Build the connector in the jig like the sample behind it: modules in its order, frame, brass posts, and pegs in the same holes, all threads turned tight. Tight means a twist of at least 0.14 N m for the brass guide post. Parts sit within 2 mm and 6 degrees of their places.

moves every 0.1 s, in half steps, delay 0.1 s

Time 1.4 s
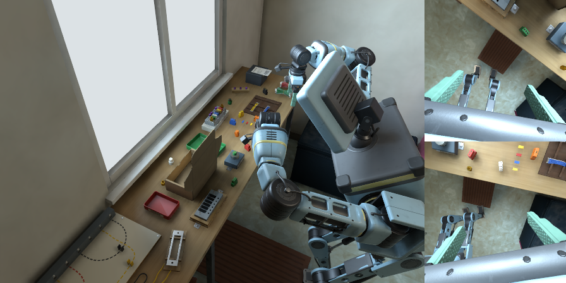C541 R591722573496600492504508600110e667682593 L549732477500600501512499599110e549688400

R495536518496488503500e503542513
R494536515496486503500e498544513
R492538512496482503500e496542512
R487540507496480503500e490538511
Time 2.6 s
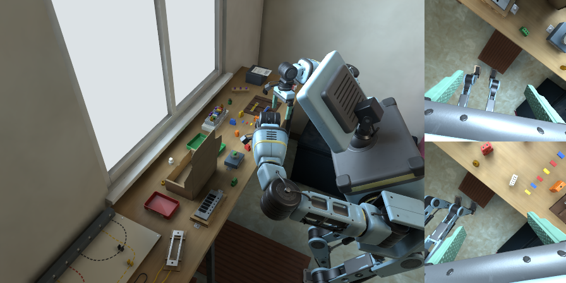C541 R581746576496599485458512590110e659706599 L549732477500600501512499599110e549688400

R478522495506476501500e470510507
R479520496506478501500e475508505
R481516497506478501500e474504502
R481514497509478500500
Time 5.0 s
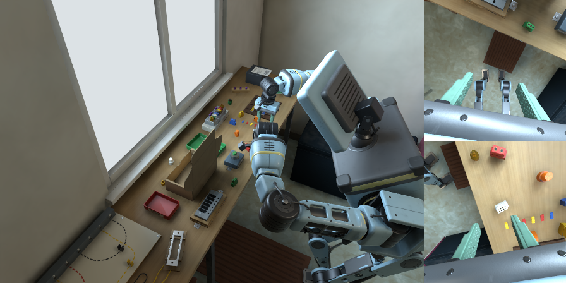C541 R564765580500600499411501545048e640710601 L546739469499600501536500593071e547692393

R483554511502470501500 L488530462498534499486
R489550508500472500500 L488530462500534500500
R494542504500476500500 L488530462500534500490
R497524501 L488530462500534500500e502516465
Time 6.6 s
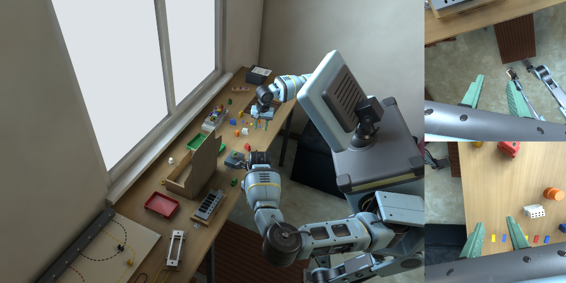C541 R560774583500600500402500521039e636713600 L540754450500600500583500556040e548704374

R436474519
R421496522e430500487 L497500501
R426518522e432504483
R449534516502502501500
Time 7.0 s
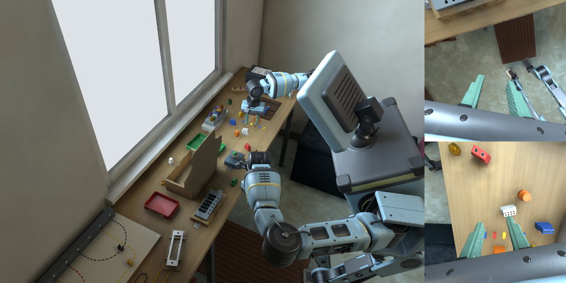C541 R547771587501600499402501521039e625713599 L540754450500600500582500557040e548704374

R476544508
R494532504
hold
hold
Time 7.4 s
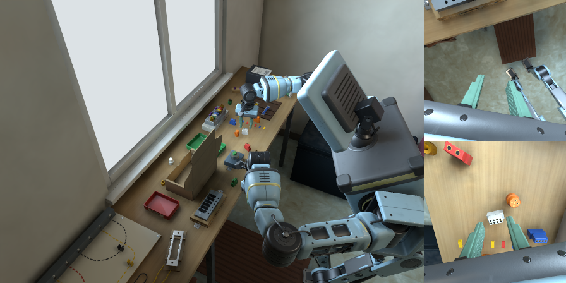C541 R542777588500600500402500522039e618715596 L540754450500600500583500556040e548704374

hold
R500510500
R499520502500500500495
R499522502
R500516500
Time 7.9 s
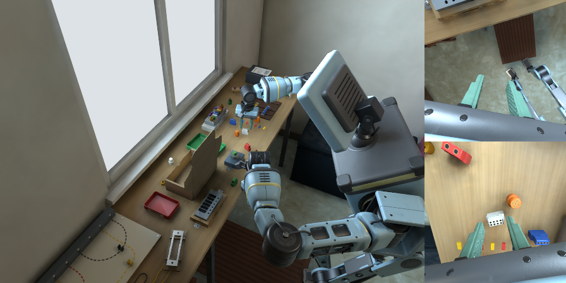C541 R542780588500600500402500522035e618716596 L540754450500600500583500557040e548704374

hold
R500504500
R500502500500500500465
hold
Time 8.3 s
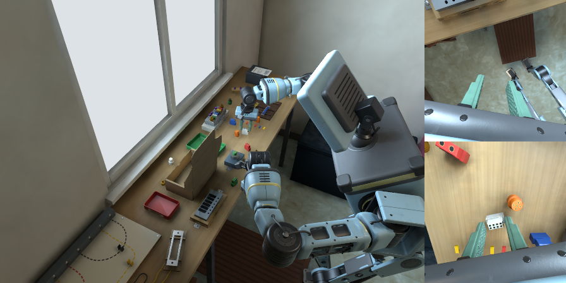C541 R542782588500600500402500522034e618716596 L540754450500600500582500557040e548704374

hold
hold
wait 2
R498472499
R497444496500502500500
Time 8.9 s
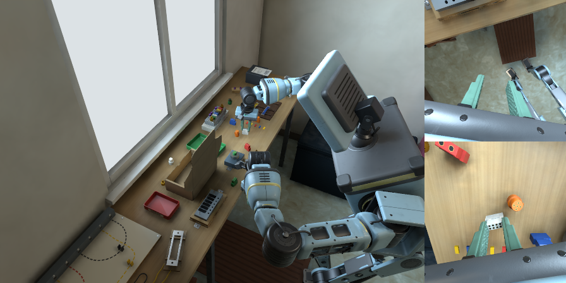C541 R542782588501600500402501522025e618716596 L540754450500600500582500557040e548704374

R498422483500504500500
R494414463500506500500
R485428436500506500500
R481452414498506499500e462482487
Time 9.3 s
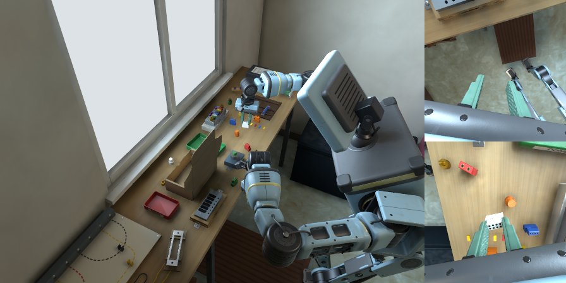C541 R540765583500600500403500525025e618713596 L540754450500600500582500557040e548704374

R479476401498506499500
R476488398500506500500
R475494395500506500500
R475498395500506500500
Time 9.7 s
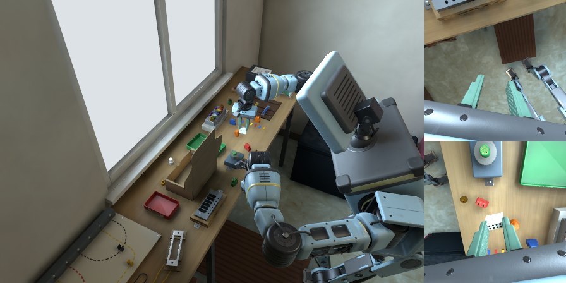C541 R536759561500600500404500530025e608711593 L540754450500600500582500557040e547704374

R477498396
R477498396498504499500e439496457
R474498397497506501500e437494452
R473500396499506502500e437498447 L500500500
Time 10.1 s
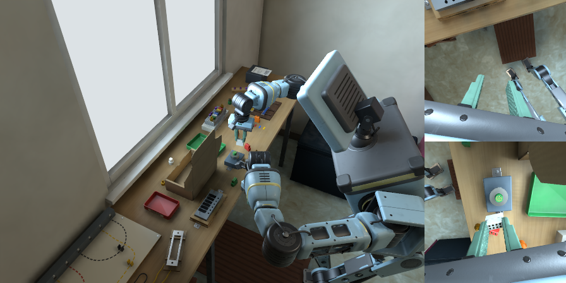C541 R531759539500600500406501533025e595711585 L540754450500600500583500557040e548704374

R472504398500506500500e434504439
R466502399500506500500e435500433
R461502401499506502500e438500428
R458502402499506502500e440500420
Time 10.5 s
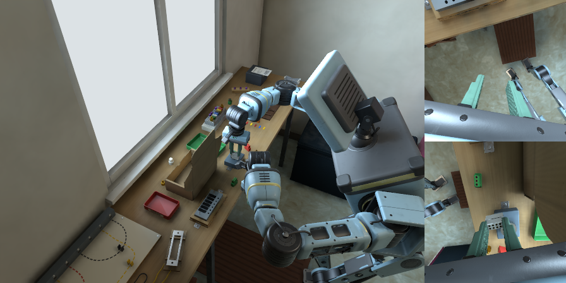C541 R524760517501600500407501538025e581711572 L540754450500600500582500557040e548704374

R453500404500506500500e445498414
R452504406500506500500e450498409
R449504406499504502500e456498406
R446502407499504502500e461496397
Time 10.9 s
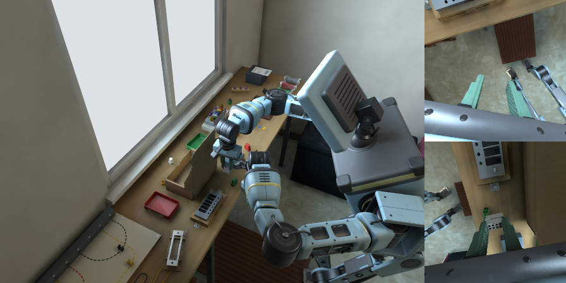C541 R514760496501600500409501542025e569711553 L540754450500600500582500557040e548704374

R446502409499506502500
R445504414500506500500
R452512431500504500500
R461522453
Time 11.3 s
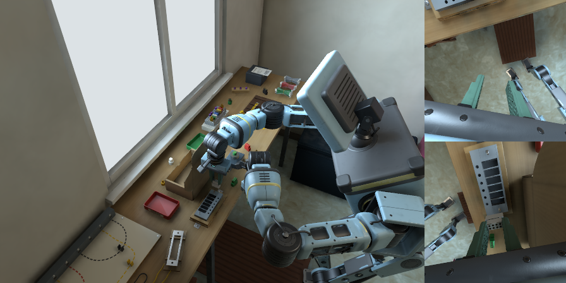C541 R502761476501600500411501545025e561710529 L540754450500600500582500557040e548704374

R472538481501502503500
R481546502
R491532509
R497512505
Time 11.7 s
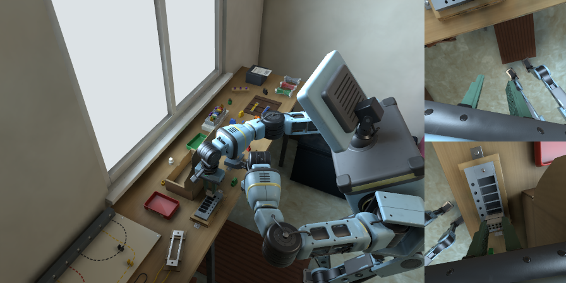C541 R497769473500600500411500546025e561713516 L540754450500600500583500557040e548704374

hold
hold
R502500496
R504502493
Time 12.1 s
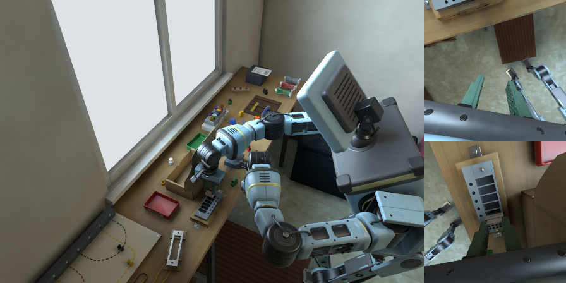C541 R496769473500600500411500546025e561714516 L540754450500600500582500557040e548704374

R503510495
R501516498
R500518500
R500516500
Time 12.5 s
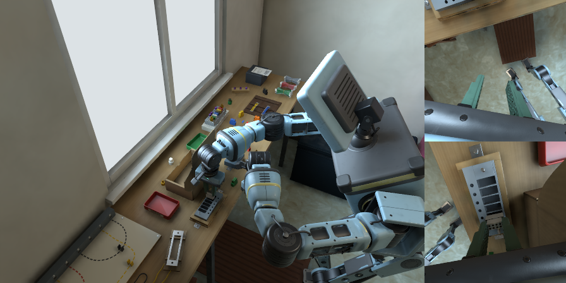C541 R497772472500600500411500546025e561715516 L540754450500600500582500557040e548704374

R500512500
R500508500
R500510500
R500512500
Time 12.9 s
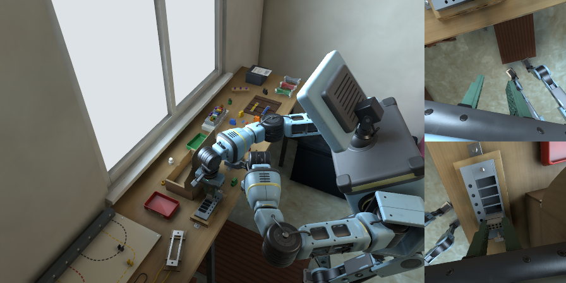C541 R497774472500600500411500546025e561717516 L540754450500600500582500557040e548704374

R500518500
R500520500
R500520500
R500516500
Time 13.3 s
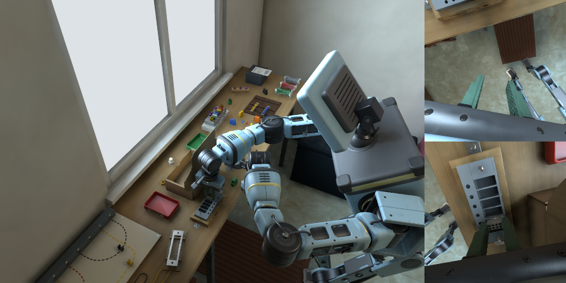C541 R497778472500600500411500546025e561718515 L540754450500600500582500557040e548704374

R500508500
hold
hold
R500506500500498500510
R500506500500498500508
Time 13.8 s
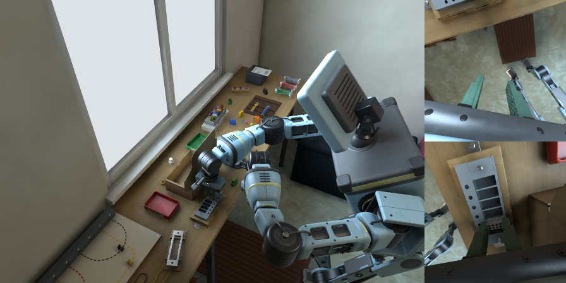C541 R497779472500600500411500546025e561719515 L540754450500600500582500557040e548704374

R500504500500500500500
hold
R502484501
R503458504500502500500e497472514
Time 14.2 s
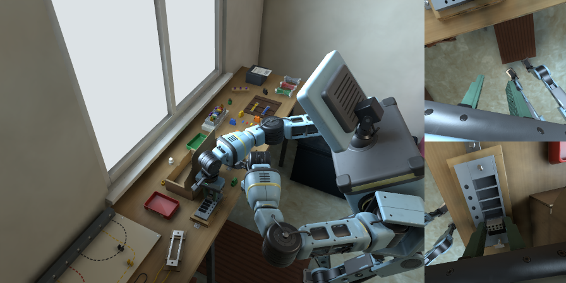C541 R497779472500600500411500546033e561720515 L540754450500600500582500557040e548704374

R512442520
R533446550500504500500
R548460574498506499503
R555472586498506499500
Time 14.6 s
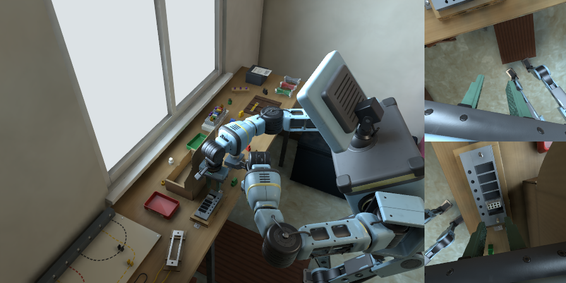C541 R502769479499600500412499548033e561714525 L540754450500600500582500557040e548704374

R559480591500506500500e530490617
R559484591501506498500
R555484594499506497500
R552486596499506497500
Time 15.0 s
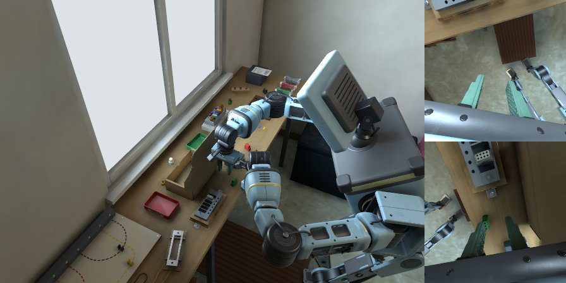C541 R514764499499600500414500552036e568712551 L540754450500600500583500557040e548704374

R545486600
R538486601500504500500e559490582
R532488604500506500503
R524492607501506498500
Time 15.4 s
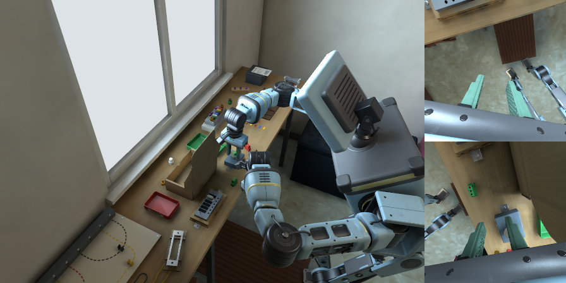C541 R523761520499600500416500555036e580712570 L540754450500600500582500557040e548704374

R514500608501506498500
R507508609501506498500
R502514609500506500500e546500537
R499516607500506500500e541500530
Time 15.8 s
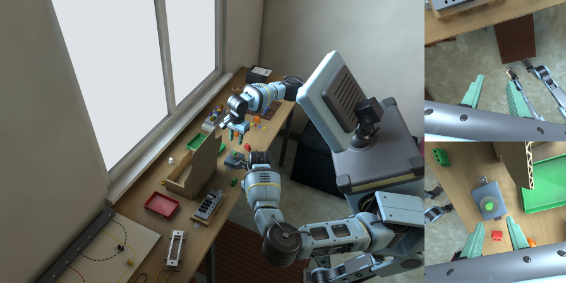C541 R526761544500600500419500558039e592712582 L540754450500600500582500557040e548704374

R499516607e536500525
R499518607500504500500
R499516607500506500500
R499514607502506501500
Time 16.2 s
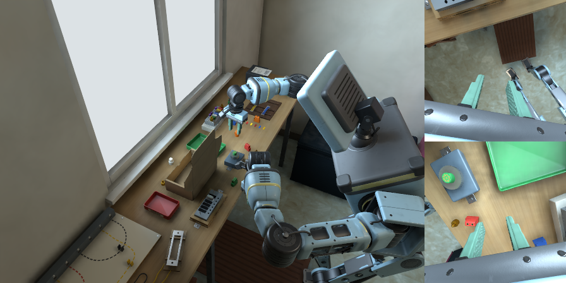C541 R526765567500600499421501561039e600712588 L540754450500600500582500557040e548704374

R500516606502506501500
R498516600500506500500
R498512587
R500510565502504501500e496496500
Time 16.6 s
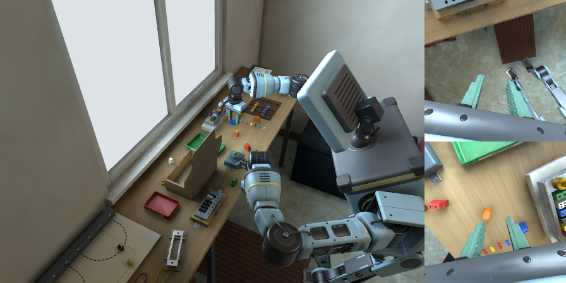C541 R525768590500600499424501565039e603714590 L540754450500600500582500557040e548704374

R500506540
R500502518
hold
hold
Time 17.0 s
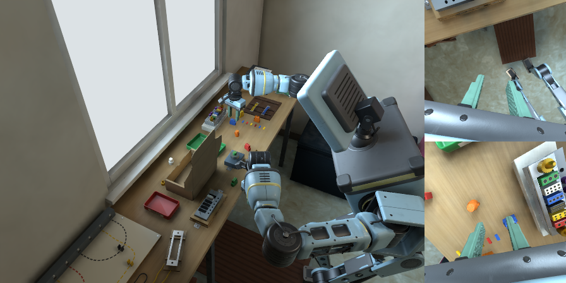C541 R525769597500600500425500566039e603713590 L540754450500600500582500557040e548704374

hold
B501499498
B504494493
R500500500 B508488485
B512481477
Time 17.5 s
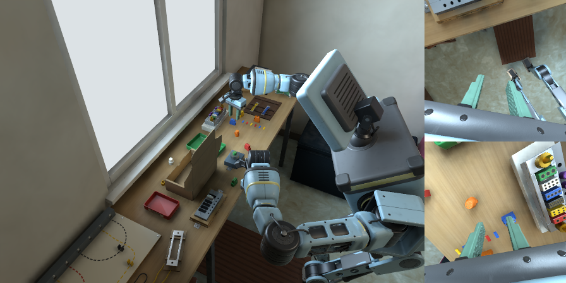C541 R527769600499600500426499567039e603713591 L539754453500600500583500555040e546704376

B515475470
B517471464
B519468460
B521465458
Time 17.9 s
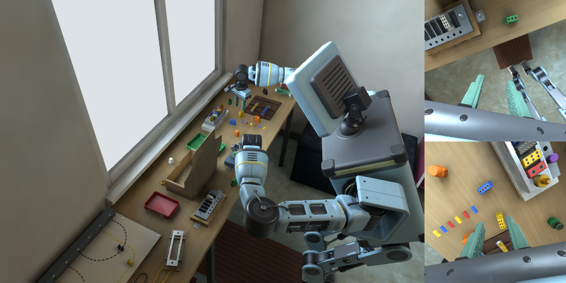C541 R536769624500600500432500574039e611713606 L534754477500600500588500547040e536704396

B521464457
B521465457
B520466458
B518469462
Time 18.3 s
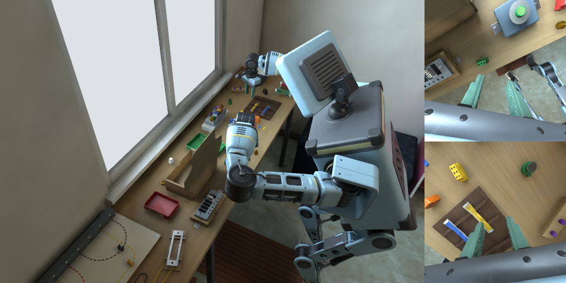C541 R553769655500600500443500582039e625713627 L532754509500600500594500535040e522704428

B516473467
B513479473
B510484480
B506490488
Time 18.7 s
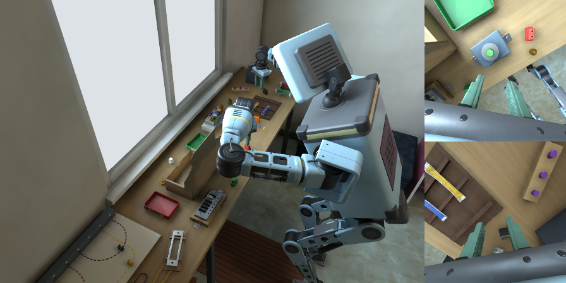C541 R568770675499600500451500587039e637713642 L533754532500600500597500526040e515704455

hold
hold
hold
hold
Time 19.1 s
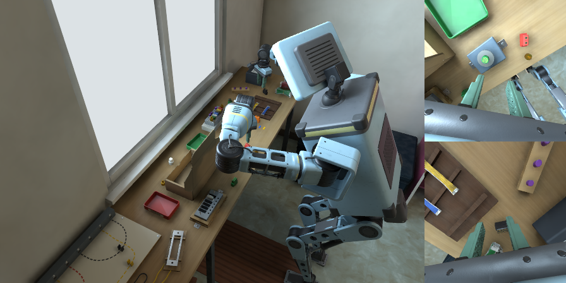C541 R570769678500600500452500588039e640713645 L533754535500600500597500525040e514704461

hold
hold
hold
R502500501 L500500500
R516500513 L504504506500508500500
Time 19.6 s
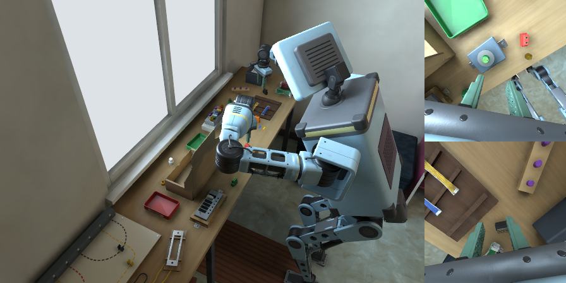C541 R570769678500600500452500588039e640713645 L533754535500600500597500525040e514704460

R529504526 L506508514500516500500
R540514536 L508512520500524500500
R540528536 L510516523500530500500
R530538524 L511520526500534500500
